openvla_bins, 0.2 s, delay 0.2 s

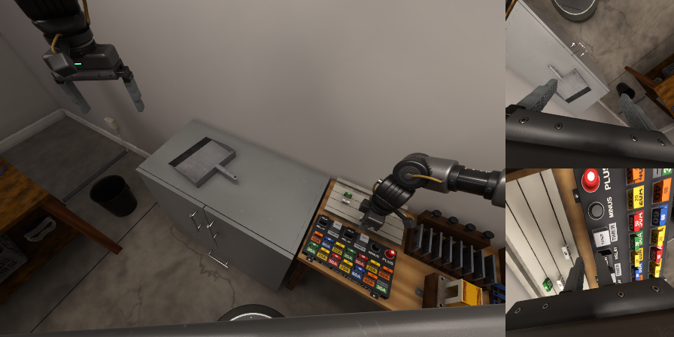R 386 192 763, 0 62 78, -51 67 -54, 21. L -314 -139 489, 0 62 79, -100 4 -3, 110. Base. Camera 807, 0 -62 -79

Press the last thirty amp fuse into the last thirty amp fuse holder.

129 101 150 128 128 128 48 128 128 128 128 128 128 255 128 128 128
